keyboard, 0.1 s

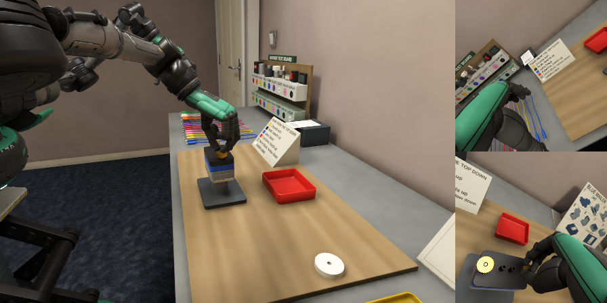R -22 211 534, 1 100 0, 99 -1 -10, 3, tips 19 37 124, 24 58 126, 6 53 122, -10 40 66, -21 39 60. L -172 97 846, 0 100 0, -98 0 -22, 96, tips 15 12 123, 21 -106 124, 4 -106 125, -12 -107 122, -28 -104 102. Camera 1165, -1 39 92, 100 3 0

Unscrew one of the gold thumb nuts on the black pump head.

R> q12 z6 thumb -1 0 0 middle 0 1 1
